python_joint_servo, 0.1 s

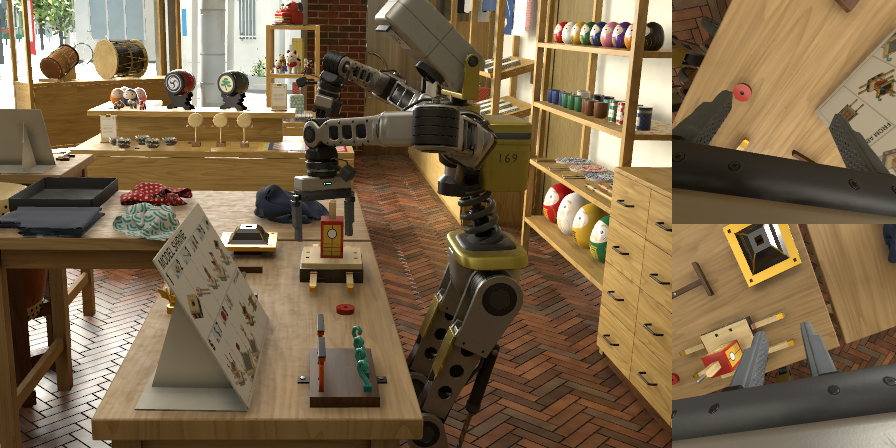R joints 119 69 -92 123 -81 99 -116, 380 -280 328, 26 -5 -97, -17 -98 0, 36. L joints 123 66 -124 119 -81 86 -18, 366 301 209, -4 8 -100, 92 40 0, 105. Torso joints 435. Base. Camera 401 1934 640, -4 -97 -24, -100 3 2
right.servo_j([2.079, 1.201, -1.612, 2.148, -1.416, 1.720, -2.022])
right.gripper.move(0.036)
left.servo_j([2.154, 1.145, -2.156, 2.078, -1.411, 1.505, -0.306])
left.gripper.move(0.105)
torso.move(0.435)
base.move(0.000, 0.000, 0.000)

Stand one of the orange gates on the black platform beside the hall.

right.servo_j([2.079, 1.201, -1.612, 2.149, -1.418, 1.719, -2.021])
left.servo_j([2.100, 1.258, -2.127, 1.983, -1.466, 1.567, -0.176])
